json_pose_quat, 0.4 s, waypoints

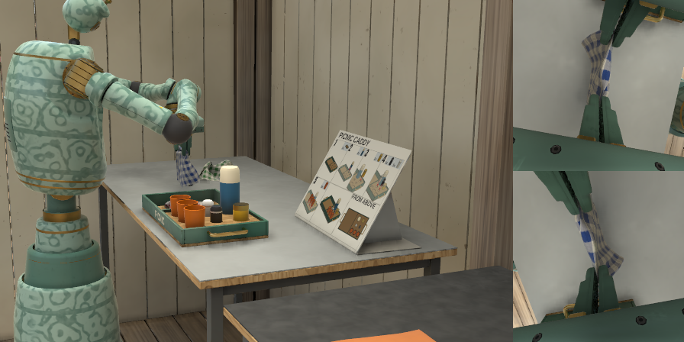R 415 -86 155, 0 15 -99, 100 2 0, 4. L 413 4 158, 0 -34 -94, -100 -1 1, 2. Base. Camera -256 -2447 556, 36 91 -19, 93 -37 0
{"right": {"position": [0.415, -0.086, 0.155], "rotation": [0.051, -0.698, -0.713, -0.052], "gripper": 0.004}, "left": {"position": [0.413, 0.004, 0.158], "rotation": [0.123, 0.701, -0.692, 0.121], "gripper": 0.002}, "base": [0.000, 0.000, 0.000]}

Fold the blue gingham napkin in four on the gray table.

{"right": {"position": [0.428, -0.102, 0.181], "rotation": [0.050, -0.698, -0.713, -0.052], "gripper": 0.001}, "left": {"position": [0.426, -0.013, 0.183], "gripper": 0.000}}
